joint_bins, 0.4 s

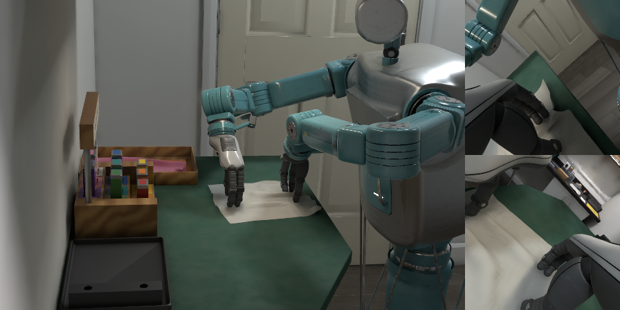R joints 91 7 -68 78 85 -71 -27, 544 90 817, 0 0 -100, -2 100 0, 50, tips 15 14 125, 21 79 125, 4 79 125. L joints 114 51 -101 133 96 -45 -13, 395 82 815, 0 -2 -100, 0 100 -2, 37, tips 15 -21 124, 21 -73 125, 4 -73 125. Torso joints 132. Base. Camera 853 1527 1416, -20 -93 -32, -98 20 4

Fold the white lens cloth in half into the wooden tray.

127 128 128 126 129 127 124 133 128 128 128 128 128 128 128 128 128 128 128 128 128 128 128 128 98 128 128 128 128 128 128 128 128 128 128 128 128 128
